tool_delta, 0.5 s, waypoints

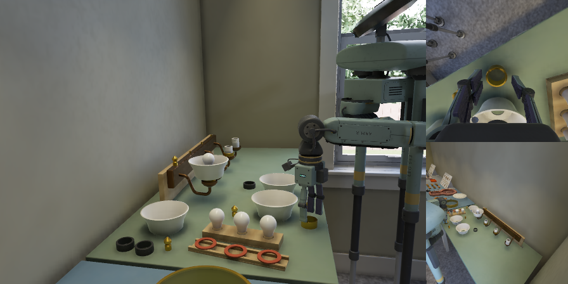R 261 409 885, 0 100 0, -68 0 -73, 59. Base. Camera 454, -1 21 98, 100 5 0

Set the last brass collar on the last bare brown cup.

R500500517500500500500 B500500500
